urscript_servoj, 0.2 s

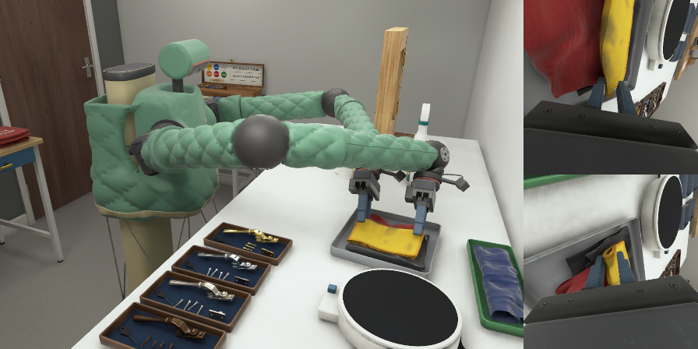R joints 115 39 -121 87 -97 111 -124, 857 -419 52, -14 -67 -73, -25 -69 68, 23. L joints 99 5 -94 87 111 -44 54, 725 -380 50, -5 -70 -71, -35 -66 67, 23. Torso joints 458. Base. Camera 651 -1322 558, -19 90 -39, 98 21 0
servoj([2.0031, 0.6885, -2.1136, 1.5112, -1.6980, 1.9353, -2.1670]) # right
rq_move(202) # right
servoj([1.7231, 0.0926, -1.6439, 1.5121, 1.9430, -0.7646, 0.9346]) # left
rq_move(203) # left
set_torso([0.458])
set_base([0.000, 0.000, 0.0000])

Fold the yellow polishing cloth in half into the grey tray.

servoj([2.0030, 0.6871, -2.1129, 1.5104, -1.6971, 1.9361, -2.1668]) # right
servoj([1.7244, 0.0939, -1.6431, 1.5129, 1.9447, -0.7685, 0.9351]) # left
set_base([0.000, 0.000, -0.0003])
